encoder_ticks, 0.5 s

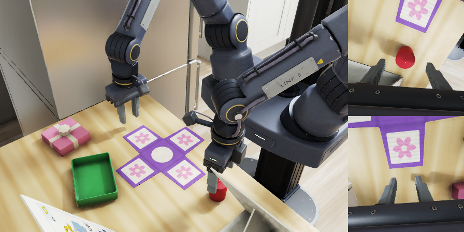R joints -6 29 -6 105 -23 49 -73, 450 -220 48, 0 0 -100, 100 -1 0, 36. L joints -13 30 4 103 -26 56 -42, 441 123 78, -1 0 -100, -97 -26 1, 80. Torso joints 461. Base. Camera 916 457 749, -52 -55 -65, -73 68 1
1982,2374,1985,3242,1785,2608,1217,36,1899,2394,2094,3224,1753,2680,1573,80,461,0,0,2048

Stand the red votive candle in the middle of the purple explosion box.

1982,2374,1985,3242,1785,2608,1217,36,1908,2433,2082,3244,1734,2619,1587,80,461,0,0,2048
